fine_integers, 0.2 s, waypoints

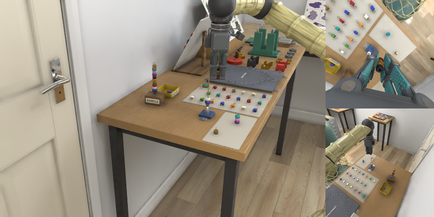R 623 -144 185, 0 0 -100, 1 100 0, 16. Base. Camera 740 942 569, 6 -90 -43, -100 -6 -1
62342,-14424,18549,-85,-31390,-61,1552,0,0,0

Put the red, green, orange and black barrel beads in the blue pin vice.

63842,-16937,19531,-102,-31408,-3,1078,-1,1,1
